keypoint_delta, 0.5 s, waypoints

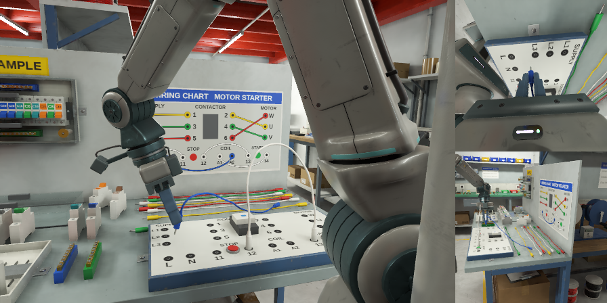R -100 204 514, 33 94 9, -28 0 96, 10. Base. Camera 292, 0 14 99, 100 -2 0

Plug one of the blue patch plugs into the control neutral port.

R497526453552471523558471503 B500500500
